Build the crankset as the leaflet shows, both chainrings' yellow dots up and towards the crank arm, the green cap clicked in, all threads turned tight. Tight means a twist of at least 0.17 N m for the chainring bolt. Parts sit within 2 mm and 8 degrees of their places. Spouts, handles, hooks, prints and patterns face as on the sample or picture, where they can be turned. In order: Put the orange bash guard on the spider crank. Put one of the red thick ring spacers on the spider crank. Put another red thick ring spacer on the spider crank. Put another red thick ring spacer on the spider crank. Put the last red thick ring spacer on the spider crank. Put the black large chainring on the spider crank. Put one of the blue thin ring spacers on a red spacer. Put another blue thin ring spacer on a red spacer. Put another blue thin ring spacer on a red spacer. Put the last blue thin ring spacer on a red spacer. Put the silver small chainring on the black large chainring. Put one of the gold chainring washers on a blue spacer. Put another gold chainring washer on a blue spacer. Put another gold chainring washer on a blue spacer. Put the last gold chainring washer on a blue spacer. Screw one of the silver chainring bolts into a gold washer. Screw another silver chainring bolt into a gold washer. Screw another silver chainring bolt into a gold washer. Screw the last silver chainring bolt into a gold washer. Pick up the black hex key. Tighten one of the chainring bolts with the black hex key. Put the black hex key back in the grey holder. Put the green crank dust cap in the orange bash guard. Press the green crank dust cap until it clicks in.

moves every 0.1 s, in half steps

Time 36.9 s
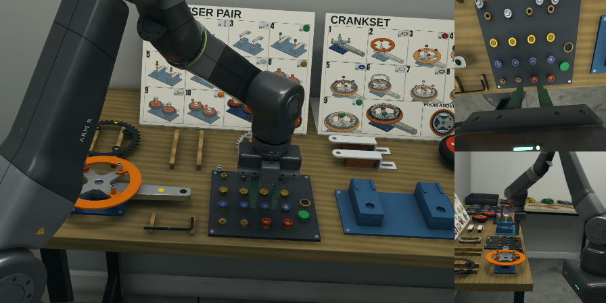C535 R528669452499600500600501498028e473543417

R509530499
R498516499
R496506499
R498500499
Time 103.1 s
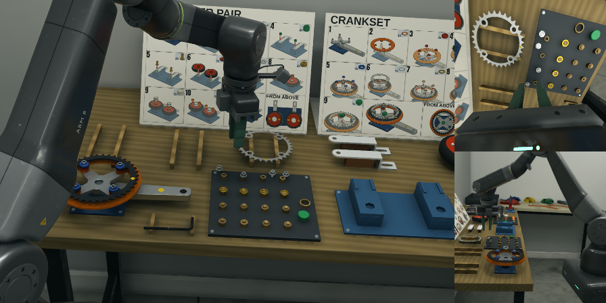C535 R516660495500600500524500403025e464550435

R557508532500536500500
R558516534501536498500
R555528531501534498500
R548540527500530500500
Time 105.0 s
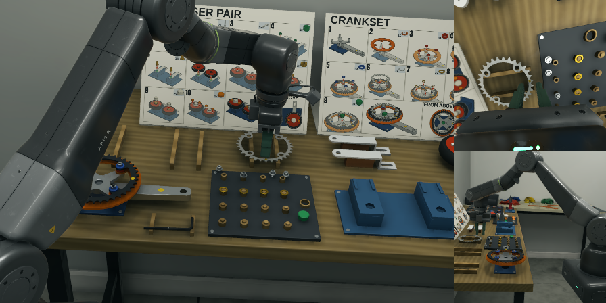C535 R532672504500600500490500401025e476567445

R493512496500502500500
R493518496
R497520497
R499518497
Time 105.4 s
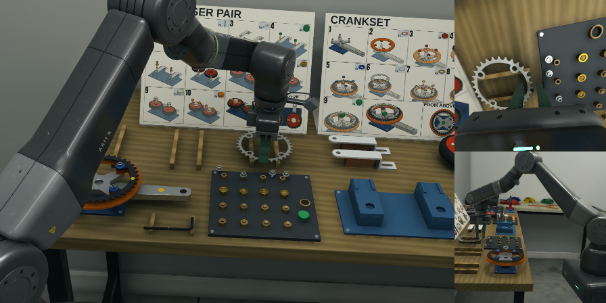C535 R531676503500600500489500401025e476569446

R499514497
R497508497
hold
R498498499
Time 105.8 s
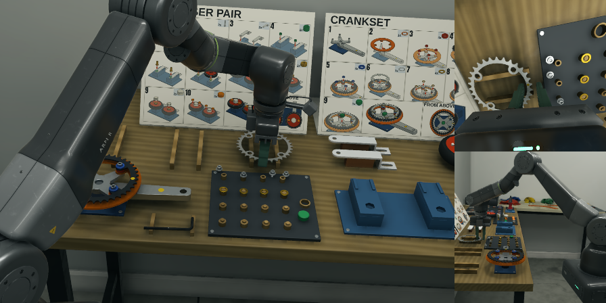C535 R531678503500600500489500401025e477570447

R498498499500500500475
R499498497
hold
hold
hold
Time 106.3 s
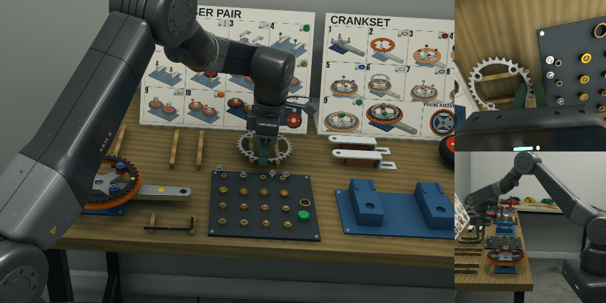C535 R531678503500600500489500401011e477570447

hold
R498496499
R498486499
R499474497
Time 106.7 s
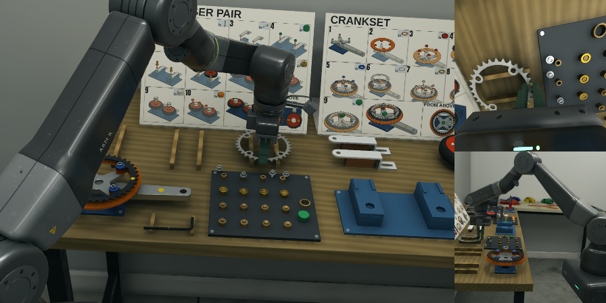C535 R531678504499600500489500401010e477569447

R497456497
R496440494500498500500
R485432487500490500500
R473432479500482500500
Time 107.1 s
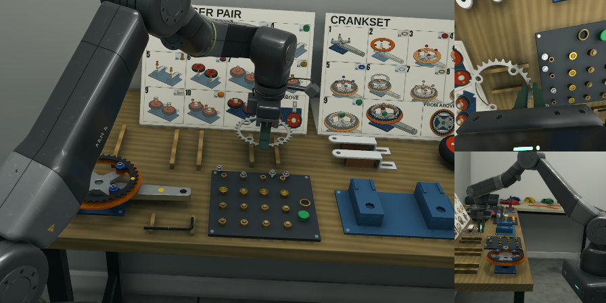C535 R530666502500600500492500400010e474563443

R461446470500474500500
R451464463500468500500
R447480461500466500500
R447490461500464500500
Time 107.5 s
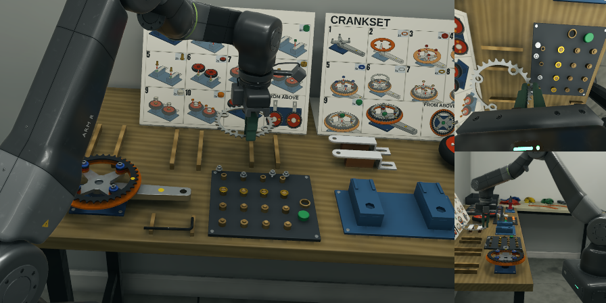C535 R520657495500600500515500401010e467552435

R447496461500464500500
R447498463500464500500
R446498465500464500500
R446498465500464500500
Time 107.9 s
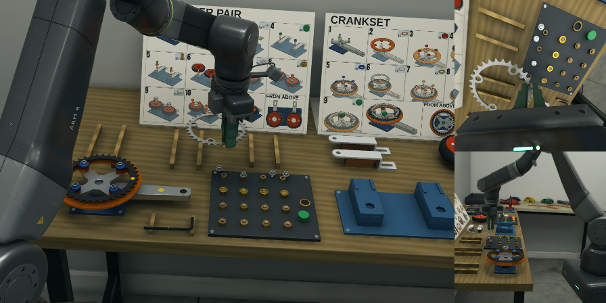C535 R509657487500600500542500409010e460545429

R446498467500464500500
R445498469500464500500
R444498471500466500500
R442498470500466500500
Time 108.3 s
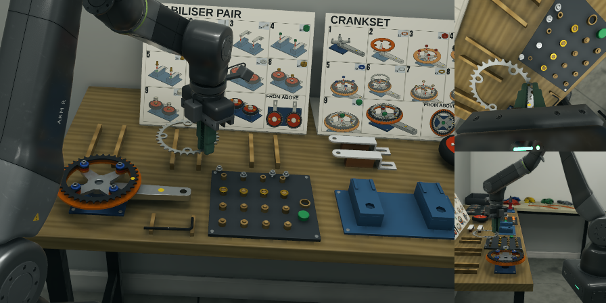C535 R497657481500600500565500424010e453539424

R441498470500464500500
R440498472500464500500
R441498474499464502500
R441498476499464502500
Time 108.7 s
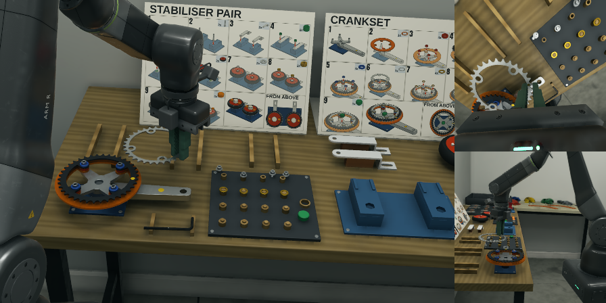C535 R484657475500600500584500445010e446535419

R439498475500464500500
R437498475500464500500
R436498477500466500500
R437500479500468500500
